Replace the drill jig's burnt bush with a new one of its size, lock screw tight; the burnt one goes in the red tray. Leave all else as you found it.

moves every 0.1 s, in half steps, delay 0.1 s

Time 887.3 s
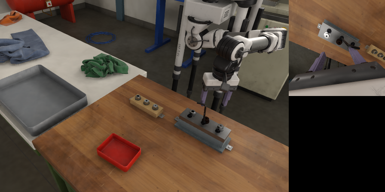C538 R567629400500600501400501498074e635587459

R499500447499516502500
R514500449500516500500
R526502460500516500500
R535502472500516500500
R538500489498516499500
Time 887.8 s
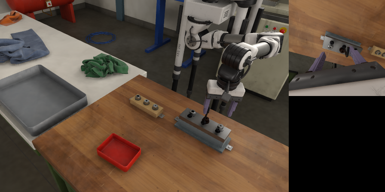C538 R569629388500600501401500514075e629589453

R539500506497516501500
R534500522499516502500
R526500534500516500500e528482535
R510498540501516498500e520472532
R496498543501516498500e515484524
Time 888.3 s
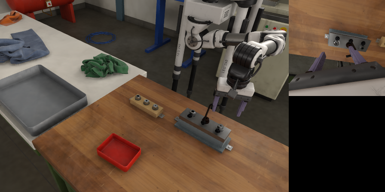C538 R578629391500600500404500528075e635589458

R483498537502518501500e508494513
R469500525502518501500e497498498
R460500510500518500500e485500483
R454500494500518500500
R453502481502518501500
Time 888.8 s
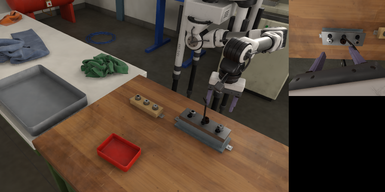C538 R572629397500600500409500542074e636587460

R458502465502518501500
R470502454500518500500
R486502448500516500500
R499500454500514500500
R506500468499512502500
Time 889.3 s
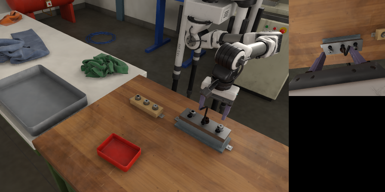C538 R564629387500600501417499556075e626588451

R500498493
R487496520
R476494537
R475496539
R481496528
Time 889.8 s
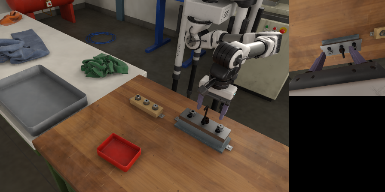C538 R561628389500600500420499560075e626588450

R490498515
R496498507
hold
hold
hold
R501500503501502498460
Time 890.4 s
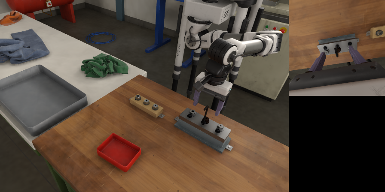C538 R559627393500600501420499560075e626587451

R501500506499502497460
R501500506498502499460
hold
R500500500500500500460
R500500500500500500460
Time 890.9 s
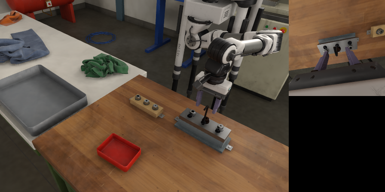C538 R559627393500600500421500561046e627587451

R500500500500500500461
hold
hold
hold
hold
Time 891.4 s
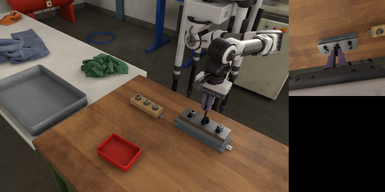C538 R559627393500600500421500561006e627587451

hold
hold
R500500500500496500500
R501500498500484500500
R504500498500468500500
R505500496500452500500
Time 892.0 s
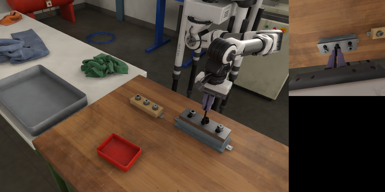C538 R560627393500600500416500554005e627586451

R507500497500438500500
R510500499501420498500
R512500500499406497500
R513500502499400497500
R512500503501398498500
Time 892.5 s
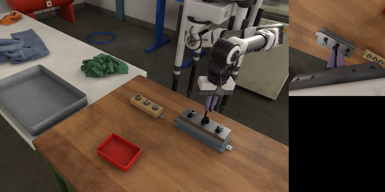C538 R562627393500600500401500488005e627582454

R513500506501398498500e507500507
R511500509499398497500e508504505
R508500510499398497500e508494510
R508500510499402497500e508502505
R505500508501426498500e506508502
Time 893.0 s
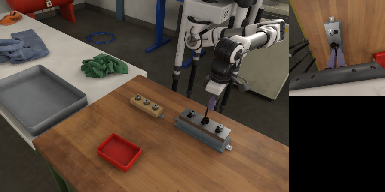C538 R565627395500600500451500413005e629579457

R504502505501454498500e501496503
R502500504501470498500
R502500504501478498500
R501500503501488498500
hold
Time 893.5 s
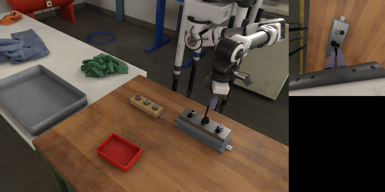C538 R565627396500600500486500401005e630578458

hold
R502500501501500498500
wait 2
R502492501e499504497
R502484501501504498500e499508494
R500478500501522498500e497508493
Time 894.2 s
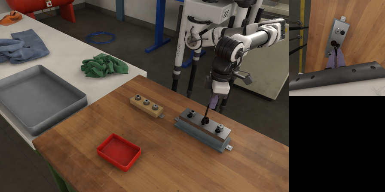C538 R565626396500600500487500401005e630578458

R498480499500544500500e499510494
R492484505499562502500e500514493
R485490512499574502500
R478494519500580500500
R475500520500582500500
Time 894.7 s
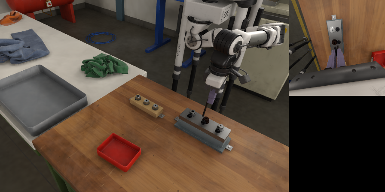C538 R563622398500600500441500420005e630582456

R474500521500584500500
R474500521502586501500
R474500521502586501500
R475500520502584501500e495508492
R475500520499578502500e494502494
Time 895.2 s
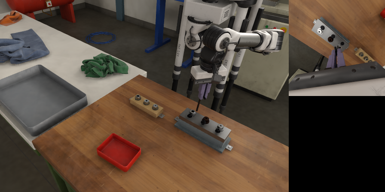C538 R556622403501600500401500485005e629587453

R479502517499570502500e496486502
R488506511500556500500e498488503
R495508504500538500500
R497508501502522501500
R500504500
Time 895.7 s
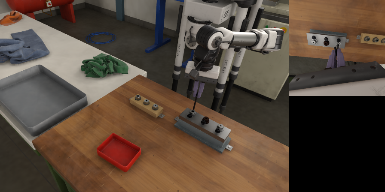C538 R552623406500600499407500536005e628586453

R500500500500502500500
hold
hold
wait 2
R502508501
R502514504
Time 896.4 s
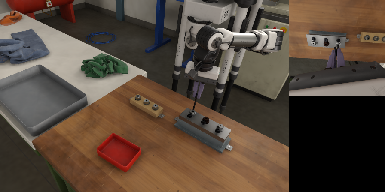C538 R552624406500600499408500538005e628586452

R502518504
R501520503499500502500
R502530501
R500540500
R500554500
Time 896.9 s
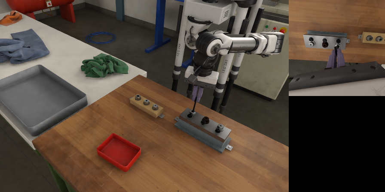C538 R553630407499600499408500538005e630589453

R500562500
R499556502
R500540500
R500520500
R502508501
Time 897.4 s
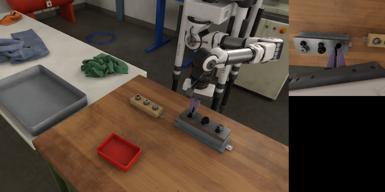C538 R553644407499600499407500538005e631595452

R500502500
hold
hold
hold
R500500500500500500523
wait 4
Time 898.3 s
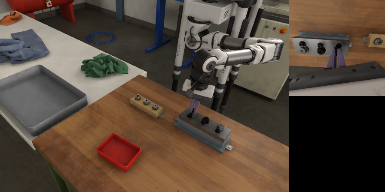C538 R553644407499600499407500538005e631596452

hold
hold
hold
R500488500
R500468500
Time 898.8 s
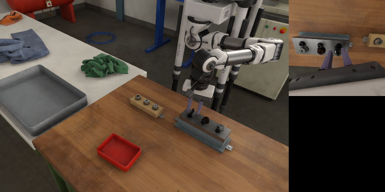C538 R553644407499600499407500538028e631596452

R505454492492506505500
R513454477477518516500
R525466461469528523500
R538484449464530522500
R534502451466526519500
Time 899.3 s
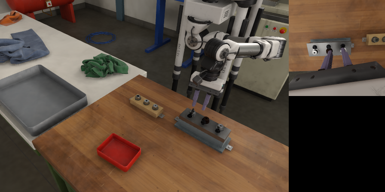C538 R557634401487598483414497551028e637596458

R521518468470520516500
R507520486481514511500
R501512496490506505500
hold
R500502500500500500500
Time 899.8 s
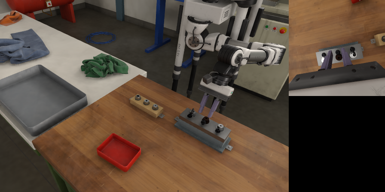C538 R561637395474591467422500563028e646608466

hold
hold
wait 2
R500508500500500500494
R501518498
R501532498
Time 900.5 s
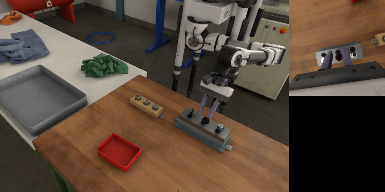C538 R561638395474591468422500563028e646609466

R501540498
R500536500
R500524500
hold
hold
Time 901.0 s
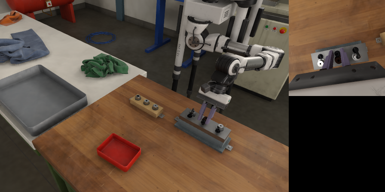C538 R561646394474591468422500563022e646613467

R500500500
R500500500500500500478
hold
hold
hold
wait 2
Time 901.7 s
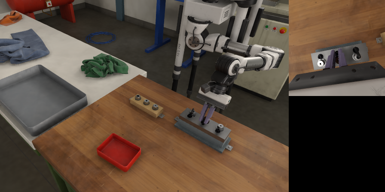C538 R561646394474591468422500563011e647613467

hold
hold
R500488500
R503470502
R511440509
R521422523
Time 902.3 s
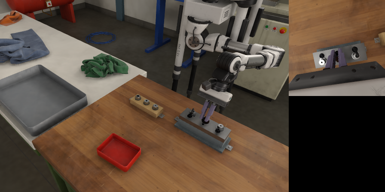C538 R562642395474591468422500563010e647612467

R545436556
R565470583e546512583
R568526582e549544597
R553576565
R526610536
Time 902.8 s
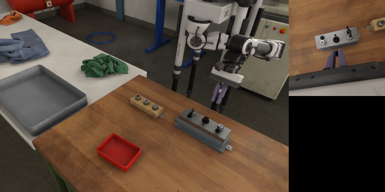C538 R575636411474591467422500563010e655611483

R507616514500500500500e500606529
R498598503e486612507
R498570499e482598505
R500540500e484558502
R500524500
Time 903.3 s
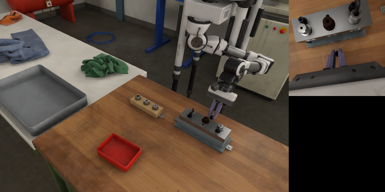C538 R577661414474591468422500563010e655636492

R500512500
hold
hold
R500500500
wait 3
R500502500e494516498
Re493524500
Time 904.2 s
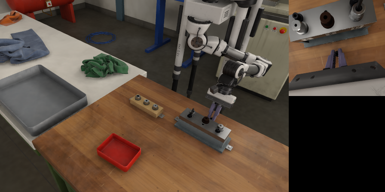C538 R577663414474591468422500563010e654639493

R500502500
R500500500e503492499
hold
hold
hold
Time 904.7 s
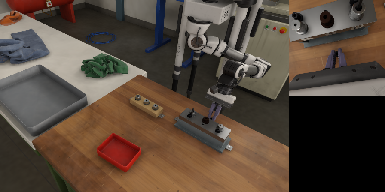C538 R577663414474591468422500563010e654641492

hold
hold
R500500500500500500514
hold
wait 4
R500494500500500500516
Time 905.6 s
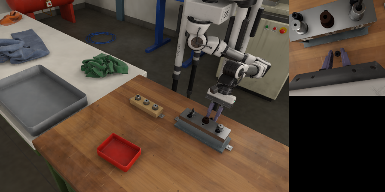C538 R577663414474591468422500563024e654641492

R500478500
R500454500499498502500
R501424498496490502500
R498400492496484502500
R486388477493480503500
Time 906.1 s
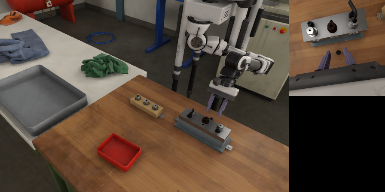C538 R577650414475590465419500559040e655636490

R470404459492478505500
R448444437491480506500
R443486434492482505500
R460516452495486504500
R480526475496492502500
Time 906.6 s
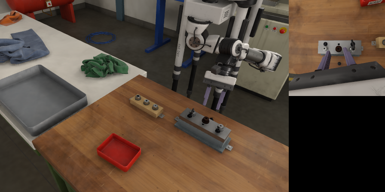C538 R567634401478587455410500544040e650621473

R492518490496496502500
hold
R500502500500500500500
hold
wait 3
R502510501500500500493
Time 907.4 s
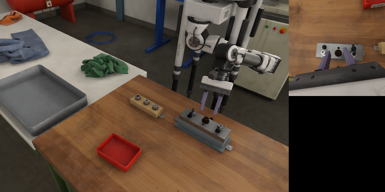C538 R565638399479586453409500541040e648623471

R502520501
R499536502
R499546502
R502540501
R502526501
